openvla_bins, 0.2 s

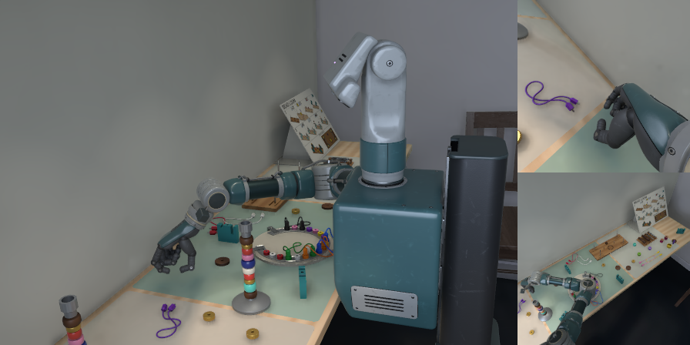R -209 255 1306, 4 99 16, -100 5 -2, 12, tips 18 28 106, 18 66 108, 6 44 74, -10 40 66, -21 39 59. Base. Camera 699, -6 -95 -32

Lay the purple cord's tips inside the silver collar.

127 138 113 132 115 123 33 128 128 128 128 128 128 128 128 128 128 128 128 128 128 128 128 128 128
